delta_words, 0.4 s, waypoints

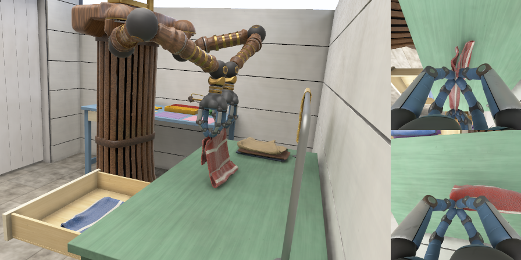R 86 309 1315, -6 99 -16, 90 12 42, 11, tips 0 -15 175, 16 0 175, -1 15 174, -10 1 173. L 162 309 1528, -6 98 -17, 90 12 42, 14, tips 0 19 175, 14 -2 173, 0 -15 175, -12 1 173. Base. Camera 1343, 2 22 98, 100 -7 0

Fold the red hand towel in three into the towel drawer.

R left 1 up 39 tipaway 0 close 10t500503498i493500496m501495497r503499498 L left 1 up 39 tipaway 0 close 14t500497498i496502498m500506496r503498498 B500500500
